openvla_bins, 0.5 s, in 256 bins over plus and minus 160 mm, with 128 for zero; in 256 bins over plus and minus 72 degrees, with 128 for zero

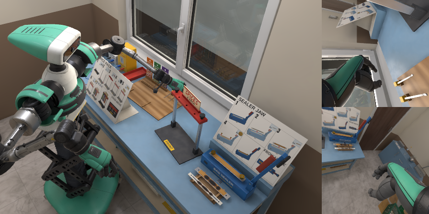R -206 231 1016, -4 75 66, 98 17 -14, 38, tips 15 21 124, 23 73 126, 6 73 125, -10 40 66, -21 39 59. L 143 -98 1897, 42 26 87, -77 -42 49, 15, tips 15 -25 125, 15 -68 126, 6 -43 74, -10 -40 66, -21 -39 59. Base. Camera 1317, 4 -75 -66

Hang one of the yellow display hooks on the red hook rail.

128 128 128 128 128 128 100 128 128 128 128 128 128 128 128 128 128 128 128 128 128 128 134 139 178 137 136 132 41 128 128 128 128 128 128 128 128 128 128 128 128 128 128 128 128 128 128
